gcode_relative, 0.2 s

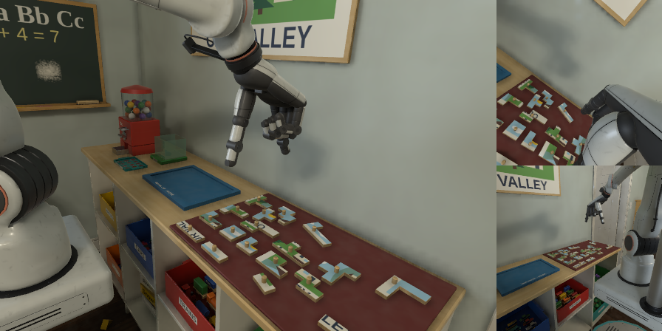R 481 -203 296, 0 0 -100, 100 0 0, 97, tips 21 -16 175, 22 143 178, 8 62 106, -14 57 94, -30 55 85. Base. Camera 50 -639 479, 63 70 -33, 75 -65 5

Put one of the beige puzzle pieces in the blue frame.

G91 G1 X3.3 Y-9.8 Z-1.8 A0.0 B0.0 C-0.5 S88.9
M100 (thumb) 0.2 7.7 0.9
M100 (index) -0.9 -11.8 2.0
